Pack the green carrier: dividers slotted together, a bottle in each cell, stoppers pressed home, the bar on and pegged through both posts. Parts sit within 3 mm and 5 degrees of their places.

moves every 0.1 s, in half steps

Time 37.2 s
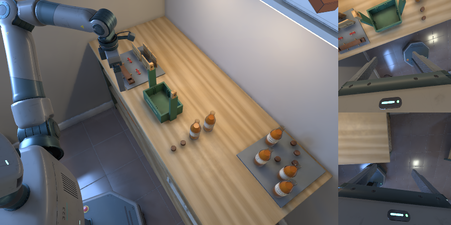C557 R572694235500600500534500406128e516639172 L447671408500600500534500406128e363608425

R498498500 L498498498
B502504504
B508513515
B516525528
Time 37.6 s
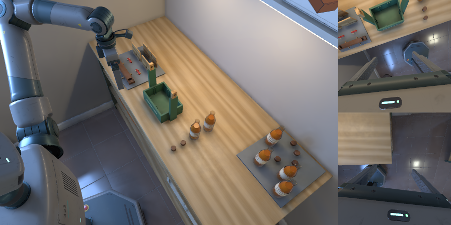C557 R574694243500600501537501407128e519639177 L443670412500600501537501407128e361608427

B523536541
B528544550
L495504510 B530549555
B530551556
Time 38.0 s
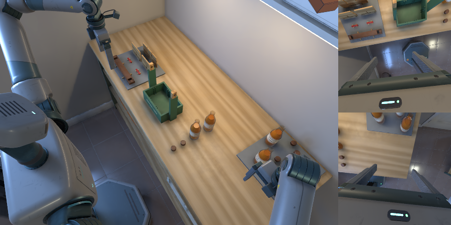C557 R581694298500600500551500414128e536639218 L426672445500600500551500414128e343608443

B528548553
B524540546
B519530536
B512519524
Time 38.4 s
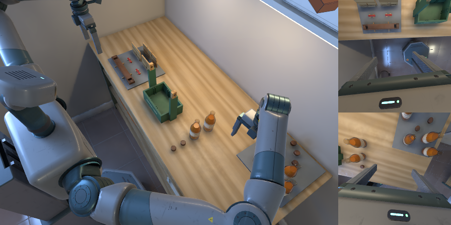C557 R579694341500600499562499421128e545639259 L406672467500600499562499421128e323608455

B505508510
hold
hold
hold
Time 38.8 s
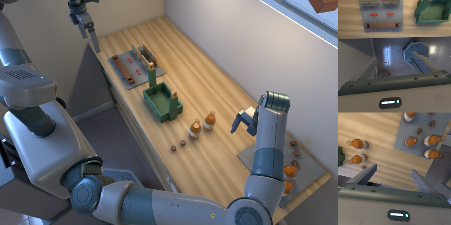C557 R579694341500600500562500422128e546639264 L405670465500600500562500422128e320608456

hold
R498498506
hold
hold
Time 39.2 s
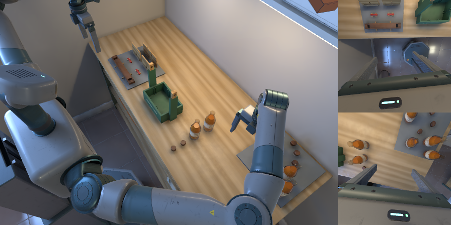C557 R579694343500600500562500422128e546639265 L405671467500600500562500422128e321608456

hold
hold
hold
hold
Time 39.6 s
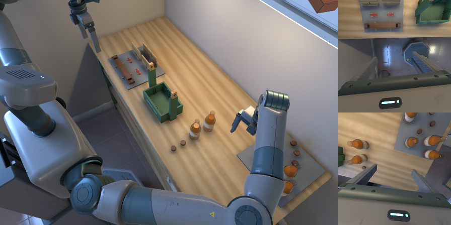C557 R579694342500600500562500422128e546639264 L405671467500600500562500422128e321608456

hold
L498498500
L496496502500498498500
L495494510500494496500
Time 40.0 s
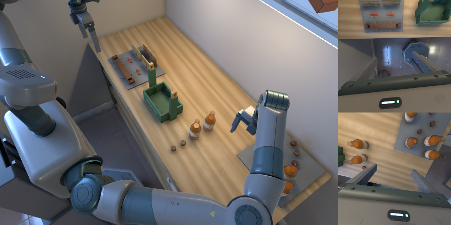C557 R579694342500600500562500422128e546639264 L405671467500600500562500422128e321608456

L495494518500490494500
L492492523499486492500
L492490531499482488500
L489488537499480486500
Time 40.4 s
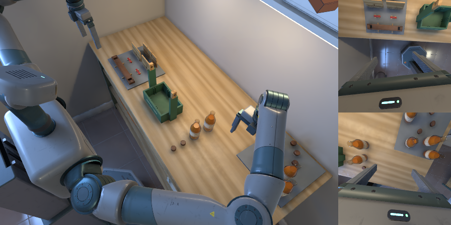C557 R579694342500600500562500422128e546639264 L404670471505600499568496427128e317612456

L487488543499476484500
L484488551499474484500
L482490555497470482500e470544504
L481492561496468480500
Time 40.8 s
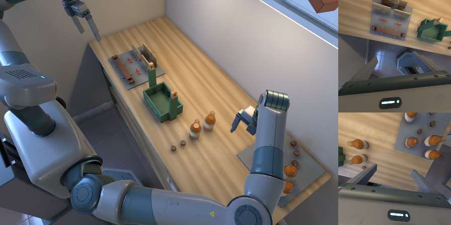C557 R579694342500600500562500422128e546639264 L402668481516599500579487440128e312619457

L479496565494466479500
L477500570492464477500
L476504574490462477500
L478510577488460477500
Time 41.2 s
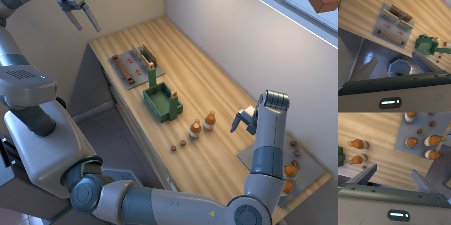C557 R579694342500600500562500422128e546640264 L398668493530595499587472459128e306632459

L480516577486460477500
L484522577484460477500
L488528579482460479500
L496536578480460478500
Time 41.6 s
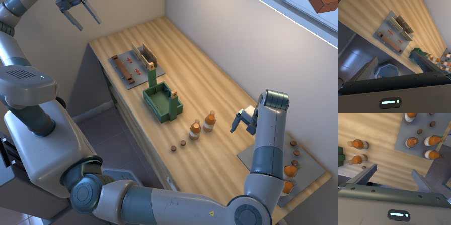C557 R579694342500600500562500422128e546640264 L396672507544590498589457484128e304647463

L504542575477462480500e522586530
L515548571475462480500e535588535
L527552568473464482500e545588538
L539556565471466484500e557588540
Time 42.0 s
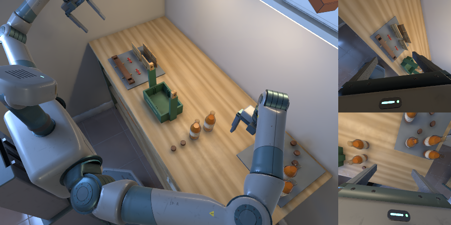C557 R579694342500600500562500422128e546639264 L399680520555583495583446511128e309662468

L554556558469470486500e569580541
L568554553469472490500e585572544
L585548546471474492500
L599542540472476494500
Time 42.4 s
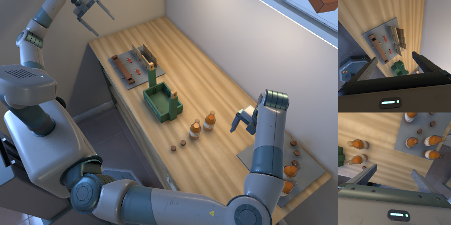C557 R579694342500600500562500422128e546639264 L411690530562578489576445535128e322675475

L608536532472480498500e613540541
L616530525474482500500e619526539
L623522515476484502500e626512538
L630516506479486506500e628502532
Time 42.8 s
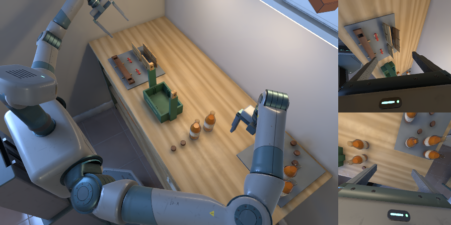C557 R579694342500600500562500422128e546639264 L431696535563576482572453551128e342681482

L631512498481490511500e630488526
L627510490485494515500e629476520
L622510481490496521500e629464516
L610512476496500526500e628458510
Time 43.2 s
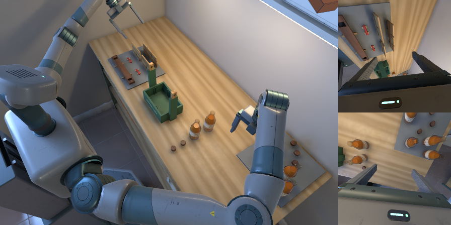C557 R579694342500600500562500422128e546639264 L453698533556580477574465558128e363678486

L594514473502502528500e618454505
L576514474504506530500e606446498
L558514478508506531500e593446495
L543510483510506531500e587448492
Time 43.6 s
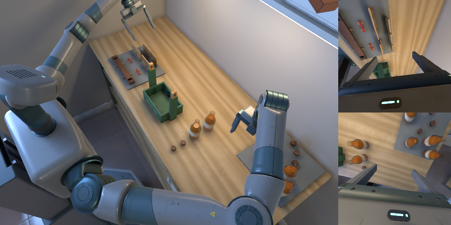C557 R579694342500600500562500422128e546639264 L466702530540589477581478555128e381669487

L533502488512504529500e581450488
L525498492514504529500e575448486
L516492497514502527500e567452483
L512484501514502525500e564446481
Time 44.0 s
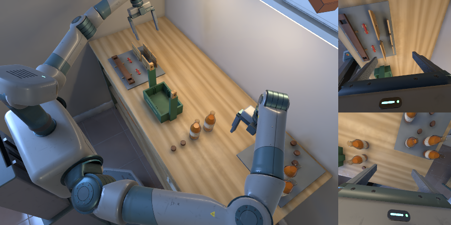C557 R579694342500600500562500422128e546639264 L470701529523596483585489552128e393661485

L506480502514502523500e558452480
L502476504514500521500e555454482
L500474506515500519500e552458482
L498472506515498517500e544460481
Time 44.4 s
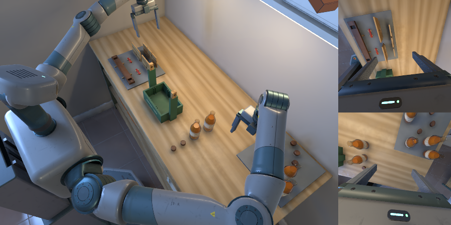C557 R579694342500600500562500422128e546639264 L471698530511599490586495551128e400653482

L497472508513498515500e540464479
L496474506511498513500
L496474506511498513500
L494478506509498511500
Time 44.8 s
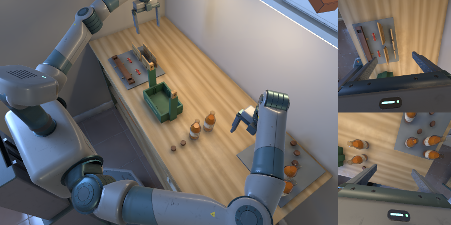C557 R579694342500600500562500422128e546639264 L471693531503600497586499552128e405647480

L494482504507500509500
L494486502
L496490500504500502500
hold
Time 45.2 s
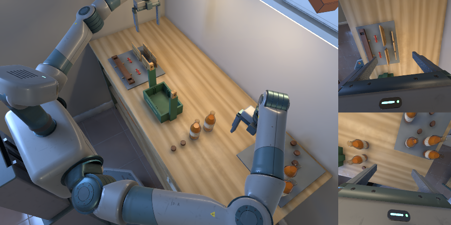C557 R579694342500600500562500422128e546639264 L471691532500600500586500552128e407645478

hold
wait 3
L494498496
hold
L494498496
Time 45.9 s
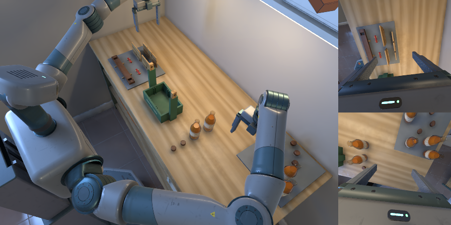C557 R579694342500600500562500422128e546639264 L470691532500600500586500552128e406645479

hold
hold
L496502496500500500460
L496524496500500500460
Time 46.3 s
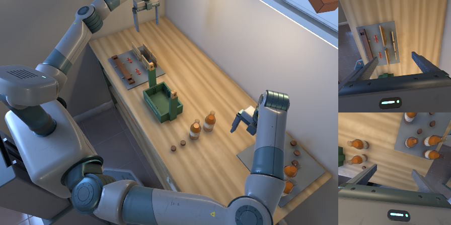C557 R579694342500600500562500422128e546639264 L470692532500600500586500552107e406645479

L496554498500500500460
L496590498500500500460
L496616498498500500460
L496630498498498500475
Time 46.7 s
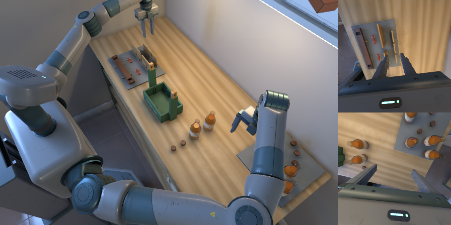C557 R579694342500600500562500422128e546640264 L470707532499600500586501552029e403652481

L496628498500498498500e489564513
L498608496e489552507
L496580496500500498500
L496548498
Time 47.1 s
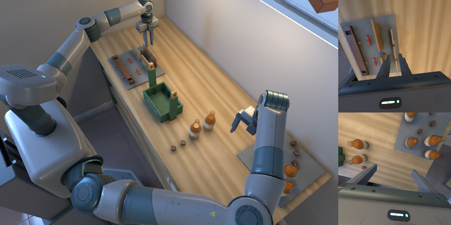C557 R579694342500600500562500422128e546639264 L470725532500600500585500552028e399662483

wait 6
L498496498
hold
hold
L498512502
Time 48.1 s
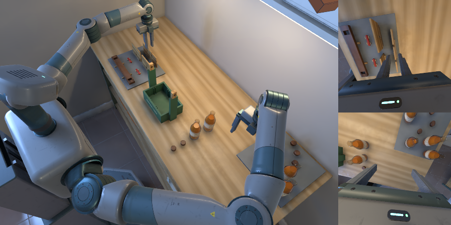C557 R579694342500600500562500422128e546639264 L470727532500600500585500552028e399663483

L498530504
L496544504502500500500
L496548502
L496546498
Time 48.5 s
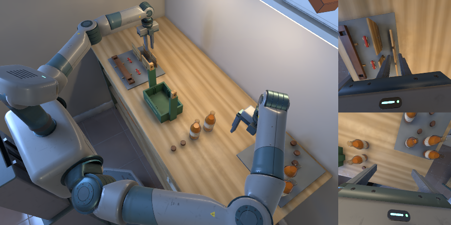C557 R579694342500600500562500422128e546639264 L470733533500600500585500552028e399666483

L498540498
L498526498
hold
hold
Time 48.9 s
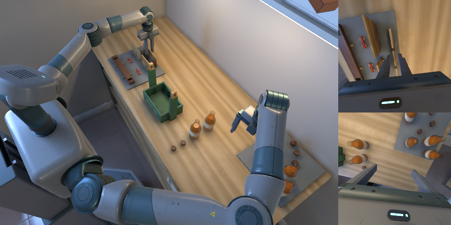C557 R579694342500600500562500422128e546639264 L470739533500600500585500552028e399669483

hold
L498498498500500500472
hold
hold
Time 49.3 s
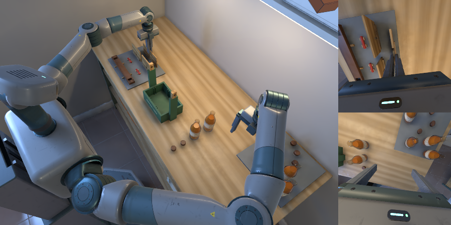C557 R579694342500600500562500422128e546639264 L470739533500600500585500552005e400669483

hold
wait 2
L498474498
L498452498
L501432492
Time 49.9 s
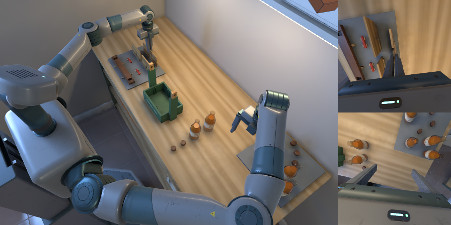C557 R579694342500600500562500422128e546639264 L470737533500600500585500552005e400668483

L505428480
L517428455
L529434428
L541444403
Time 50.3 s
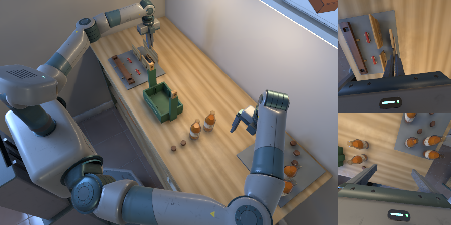C557 R579694342500600500562500422128e546639264 L473724527500600501585499552005e398662483

L546454389
L549464381
L551468380
L551472378
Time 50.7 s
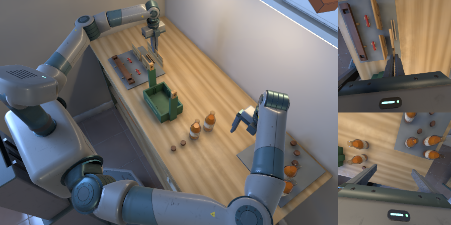C557 R579694342500600500562500422128e546639264 L481717508500600501585499552005e399659483

L551474376
L551476376
L551478376
L549478377
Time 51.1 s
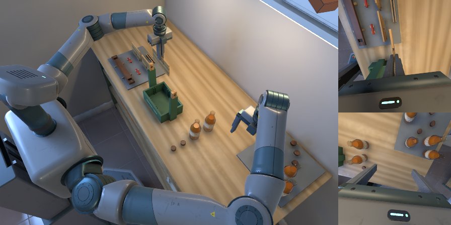C557 R579694342500600500562500422128e546639264 L491713487500600501585500552005e406658481

L548478375e560486474
L546480375e560486472
L542482373e560486470
L534486372
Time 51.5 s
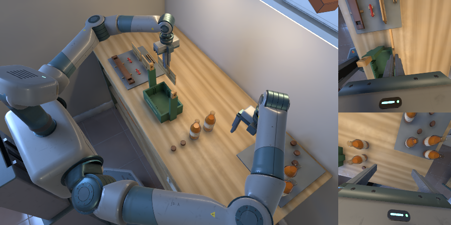C557 R579694342500600500562500422128e546639264 L498711468500600501585500552005e415655476

L524490371
L505496380
L486502391
L459514411498502500500
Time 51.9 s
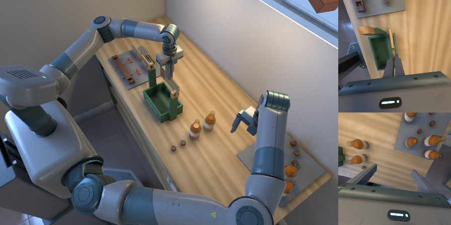C557 R579694342500600500562500422128e546639264 L502710444500600501585499552005e422654473

L441524427
L441534451
L454538470
L475540488
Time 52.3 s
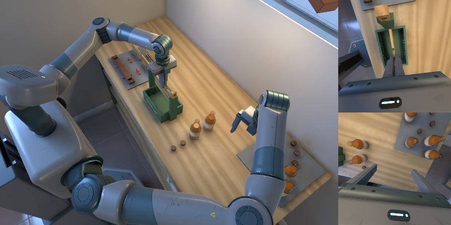C557 R579694342500600500562500422128e546639264 L493715434500600501586499552005e419657475

L492536497
L500524500
hold
L498502500
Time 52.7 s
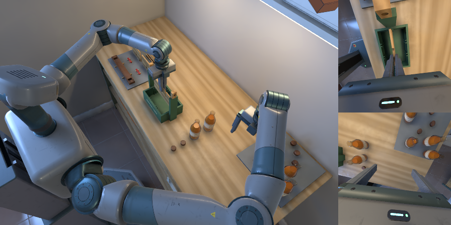C557 R579694342500600500562500422128e546639264 L493720434500600500586500552005e419660475

hold
L496498502
hold
hold
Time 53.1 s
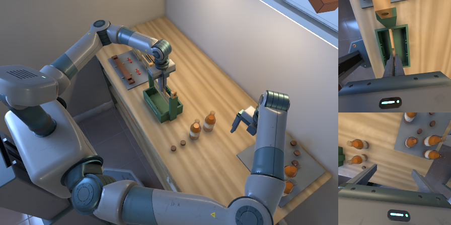C557 R579694342500600500562500422128e546639264 L493720434500600500586500552005e419660475

hold
L496498502
hold
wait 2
L494500504502498496500
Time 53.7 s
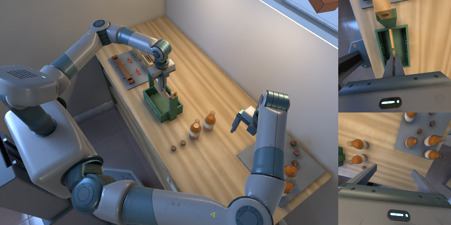C557 R579694342500600500562500422128e546639264 L493720434500600500586500552005e419660475

L492504505502498494500
L490510505505498490500
L490514501507500488500
L490518497507500486500
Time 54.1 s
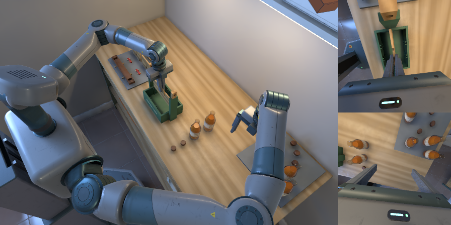C557 R579694342500600500562500422128e546639264 L492722435505600504585493552005e416661477

L490518495507500488500
L492512495505500490500
hold
L494500500
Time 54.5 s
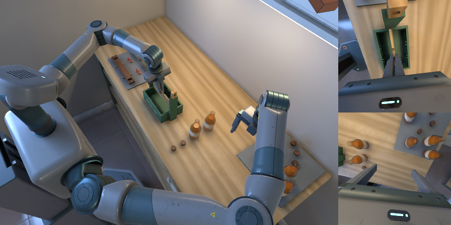C557 R579694342500600500562500422128e546639264 L491724434510599507585488552005e414662478

L492500497
L490500497
L492500497498500502500
L500502502493498514500
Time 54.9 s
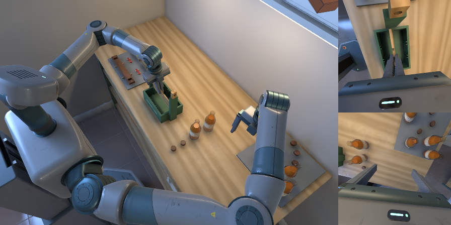C557 R579694342500600500562500422128e546639264 L490724434511599506585488552005e413663478

L506506506486498523500
L508506505488498521500e529500486
L504502502493500512500
hold
